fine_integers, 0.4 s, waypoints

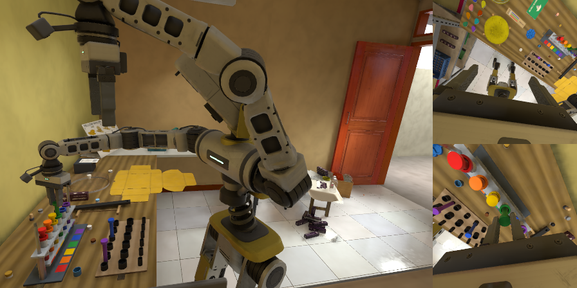R 538 -429 194, 0 -1 -100, 69 -72 1, 23. L 439 78 611, 0 0 -100, 0 -100 0, 110. Base. Camera 517 573 693, -55 -79 -27, -83 56 7
53849,-42914,19415,29072,11650,-124,2272,43909,7794,61124,31409,21,28,11000,0,0,0

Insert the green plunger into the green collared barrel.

53902,-42852,15964,29070,11665,-91,1281,43969,7758,61128,31411,26,23,11000,-3,2,-1
